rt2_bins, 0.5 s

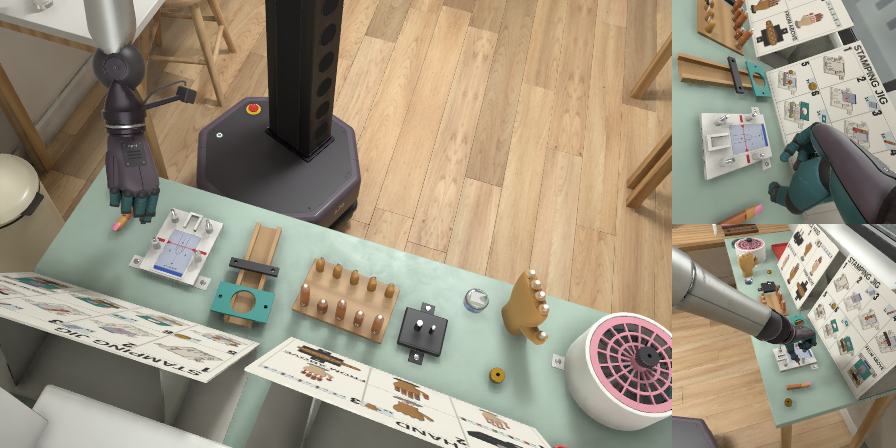R 601 248 97, 25 -11 -96, 43 90 1, 18, tips 15 23 124, 16 69 125, 6 43 74, -10 40 66, -21 39 59. Base. Camera 848 812 942, -45 -30 -84, -64 76 7

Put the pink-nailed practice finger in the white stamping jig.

0 131 104 121 127 128 201 207 127 131 128 127 127 127 128 128 128 128 128 128 128 128 129 128 128 128
